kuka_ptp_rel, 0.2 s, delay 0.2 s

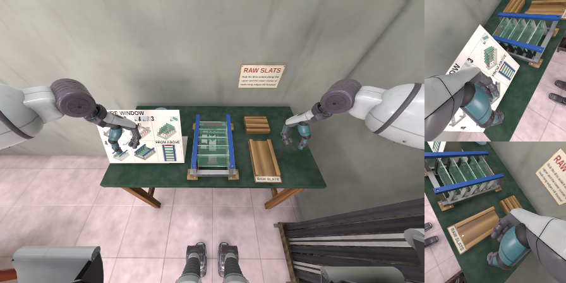R joints 84 78 -89 120 77 -69 16, 484 -373 202, -37 -20 -91, 80 43 -42, 40, tips 21 28 153, 33 88 154, 9 89 155. L joints 101 81 -105 127 78 -68 19, 445 366 225, -37 21 -91, -80 44 42, 40, tips 22 -28 153, 33 -88 155, 9 -88 154. Torso joints 558. Base. Head 0 54. Camera 115 0 728, 58 0 -81, 0 -100 0

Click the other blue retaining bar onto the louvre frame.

END
